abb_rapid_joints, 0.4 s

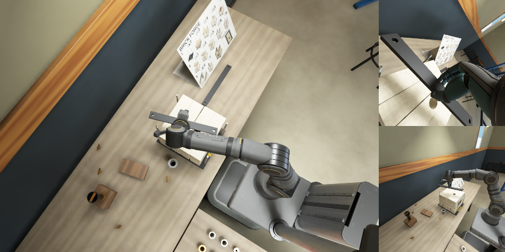R joints 3 21 20 80 -45 84 95, 522 -6 304, -4 -2 -100, 30 -95 0, 24, tips 14 20 104, 17 56 105, 4 57 104. Torso joints 581. Base. Camera 360 224 1243, 13 -23 -96, -86 -51 0
MoveAbsJ [2.7,21.5,19.9,79.9,-44.8,83.7,94.8], vmax, fine, tool0;
g_MoveTo 24.4;
Set_thumb [13.8,19.5,104.4];
Set_index [17.0,56.5,105.5];
Set_middle [4.0,56.6,104.4];
Set_torso [580.9];
Set_base [0.0,0.0,0.0];

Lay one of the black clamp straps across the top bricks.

MoveAbsJ [-4.5,27.6,18.9,77.1,-41.3,96.1,114.7], vmax, fine, tool0;
g_MoveTo 9.5;
Set_thumb [15.2,42.3,97.4];
Set_index [17.4,41.0,100.5];
Set_middle [4.1,49.3,101.4];
Set_base [-0.2,-0.2,0.0];
